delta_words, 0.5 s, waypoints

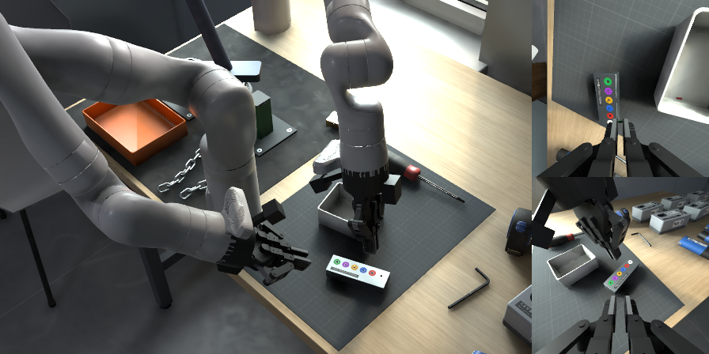R -24 893 702, 76 62 19, 22 3 -98, 11. L 105 913 751, 6 95 -29, 42 24 87, 6. Camera 981, -6 71 71, 100 8 0

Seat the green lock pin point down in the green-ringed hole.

L right 7 down 6 near 36 tipnear 3 cw 26 tipright 10 open 1
